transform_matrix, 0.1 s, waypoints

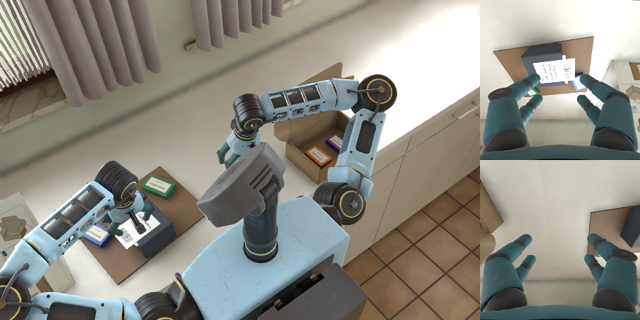R 385 -171 200, 26 0 -97, -1 100 0, 81, tips 19 -49 131, 19 48 131, -19 48 131, -19 -48 131. L 384 171 201, 26 0 -97, -1 100 0, 57, tips 19 36 131, 19 -36 131, -19 -36 131, -19 36 131. Base. Camera -299 246 1119, 56 -34 -76, -57 -82 -5
right matrix: -0.967 -0.008 0.256 0.385 -0.008 1.000 0.004 -0.171 -0.257 0.002 -0.967 0.200; gripper: 0.081; thumb: 0.019 -0.049 0.131; index: 0.019 0.048 0.131; middle: -0.019 0.048 0.131; ring: -0.019 -0.048 0.131
left matrix: -0.966 -0.012 0.259 0.384 -0.011 1.000 0.004 0.171 -0.259 0.001 -0.966 0.201; gripper: 0.057; thumb: 0.019 0.036 0.131; index: 0.019 -0.036 0.131; middle: -0.019 -0.036 0.131; ring: -0.019 0.036 0.131
base: 0.000 0.000 0.000

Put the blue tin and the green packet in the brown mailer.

right matrix: -0.967 -0.008 0.256 0.386 -0.007 1.000 0.005 -0.171 -0.256 0.003 -0.967 0.200; gripper: 0.080; thumb: 0.019 -0.050 0.131
left matrix: -0.969 -0.198 0.148 0.445 -0.198 0.980 0.017 0.211 -0.148 -0.013 -0.989 0.175; gripper: 0.071; thumb: 0.019 0.044 0.131; index: 0.019 -0.043 0.131; middle: -0.019 -0.044 0.131; ring: -0.019 0.044 0.131
base: 0.001 0.000 0.000
